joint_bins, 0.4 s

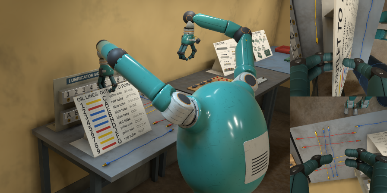R joints 142 74 -106 87 127 -103 -52, 438 -274 376, -5 0 -100, 0 100 0, 24, tips 0 -21 130, 12 20 131, -12 20 131. L joints 127 46 -116 59 135 -92 35, 551 191 242, -17 -1 -99, -98 -13 17, 13, tips 0 17 129, 12 -13 131, -12 -13 131. Torso joints 470. Base. Camera -777 1162 861, 68 -63 -36, -66 -75 5

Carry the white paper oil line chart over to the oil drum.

128 128 128 128 128 128 128 48 128 128 128 128 128 128 128 128 128 128 128 128 128 128 128 128 3 128 124 128 128 133 128 128 128 127 128 128 128 128
